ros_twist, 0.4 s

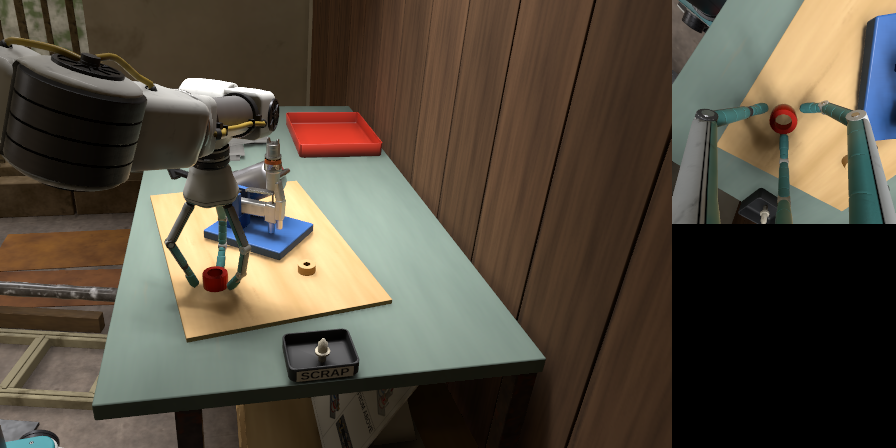R 484 -87 27, 0 0 -100, 99 17 0, 55, tips 0 -34 199, 29 17 199, -29 17 199. Camera 403 -923 562, 29 84 -46, 95 -30 5

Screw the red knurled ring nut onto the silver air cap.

twist: {linear: {x: 0.000, y: 0.000, z: 0.000}, angular: {x: 0.00, y: 0.00, z: 0.00}}
gripper: {position: 0.041}
thumb: {thumb_x: 0.000, thumb_y: 0.020, thumb_z: -0.002}
index: {index_x: -0.024, index_y: -0.014, index_z: -0.002}
middle: {middle_x: 0.025, middle_y: -0.015, middle_z: -0.005}
